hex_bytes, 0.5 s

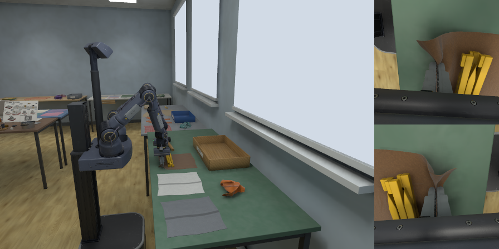R -178 675 1489, 0 100 0, -98 0 -18, 2. L -208 655 1627, -9 100 -1, 98 9 19, 2. Base. Camera 688, 0 25 97, 100 0 0

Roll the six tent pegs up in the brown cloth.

8067BF7727388047FDF737FC85A7938D1804801F30800800800
